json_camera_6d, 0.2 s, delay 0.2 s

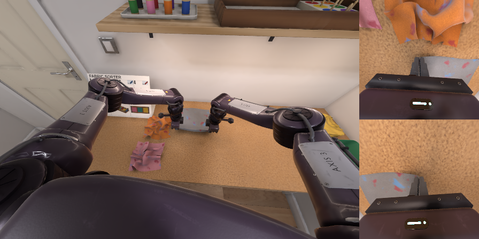R 203 74 799, 0 55 83, -8 83 -55, 2. L -21 56 812, 1 56 83, 8 -83 56, 2. Base. Camera 729, 0 -59 -81
{"right": {"position": [0.203, 0.074, 0.799], "rotation": [0.997, 0.067, -0.049, -0.083, 0.830, -0.552], "gripper": 0.002}, "left": {"position": [-0.021, 0.056, 0.812], "rotation": [-0.997, -0.063, 0.051, 0.081, -0.828, 0.556], "gripper": 0.002}, "base": [0.000, 0.000, 0.000]}

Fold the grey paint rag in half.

{"right": {"position": [0.206, 0.070, 0.739], "rotation": [0.997, 0.067, -0.049, -0.083, 0.829, -0.554], "gripper": 0.000}, "left": {"position": [-0.022, 0.053, 0.751], "rotation": [-0.997, -0.063, 0.049, 0.080, -0.826, 0.557], "gripper": 0.000}, "base": [0.000, 0.000, 0.000]}
